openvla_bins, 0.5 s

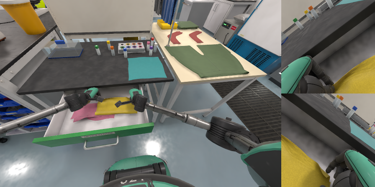R -58 41 640, -14 45 88, -17 -89 43, 17, tips 15 24 124, 15 70 125, 6 43 74, -10 40 66, -21 39 60. L -268 35 622, 5 46 89, 7 88 -46, 0, tips 14 -39 125, 18 -49 125, 6 -45 63, -10 -43 56, -22 -41 51. Base. Head -8 42. Camera 1248, 2 -62 -78

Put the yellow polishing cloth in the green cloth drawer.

126 120 134 136 127 129 45 128 128 128 128 128 128 128 128 128 128 128 128 128 128 128 128 128 128 128 128 128 0 128 128 128 128 128 128 128 128 128 128 128 128 128 128 128 128 128 128 128 128
